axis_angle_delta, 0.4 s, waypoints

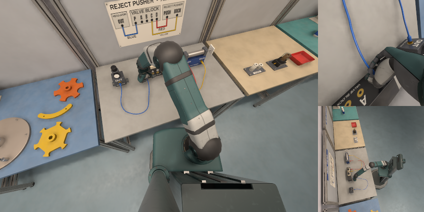R 604 270 896, 52 -40 -76, -27 76 -59, 0, tips 18 37 106, 19 52 108, 7 44 64. Base. Head 0 64. Camera -1 172 1628, 44 0 -90, 0 -100 0

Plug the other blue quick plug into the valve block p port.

position: 0.1 0.1 0.1; rotation: 0.81 -0.58 0.09 0.5; thumb: 0.0 0.6 -0.2; index: 0.1 -0.6 -0.3; middle: 0.0 0.0 0.3
base: 0.0 0.0 0.0
